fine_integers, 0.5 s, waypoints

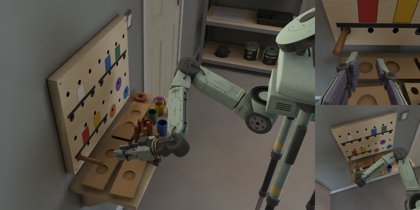R 726 293 156, 91 0 -42, 0 -100 0, 31. Base. Camera 311 1156 1100, 24 -76 -60, -95 -31 2
72595,29258,15607,26467,60,16886,3109,0,0,0

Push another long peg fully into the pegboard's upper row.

73088,17850,18098,30672,27,6543,3109,-2,2,1
